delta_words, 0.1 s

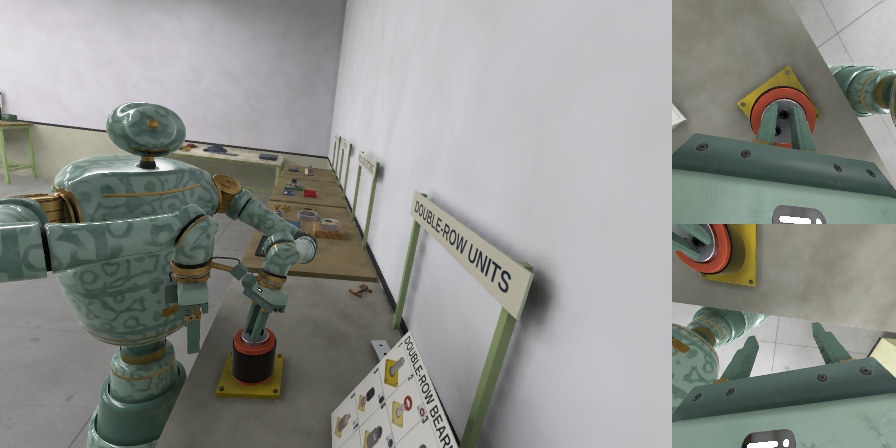R -226 425 567, 0 100 0, 43 0 -90, 75. L -141 520 726, -23 94 -25, -73 0 68, 19. Base. Camera 667, 4 29 96, 99 -13 0

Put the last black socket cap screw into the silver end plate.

R right 0 L right 1 up 5 tipaway 0 open 7 B500500500
